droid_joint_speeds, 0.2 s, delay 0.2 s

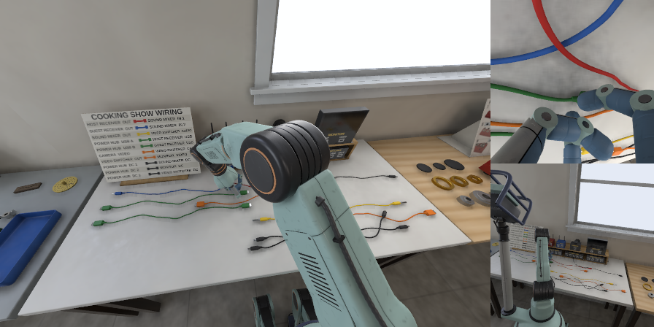R joints -28 35 82 -25 69 142, 470 176 14, -6 -38 -92, -18 -91 39, 22, tips 0 28 100, 13 7 133, -13 7 133. Torso joints 164. Base. Head -8 45. Camera 61 199 596, 70 -10 -71, -14 -99 0

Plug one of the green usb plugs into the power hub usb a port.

[0.00, 0.04, 0.00, -0.01, -0.03, 0.02, 0.84, 0.000, 0.000, 0.000, 0.000, 0.000, 0.000, 0.000, 0.000, 0.000, 0.000, 0.000, 0.000, 0.00, 0.00, 0.00]
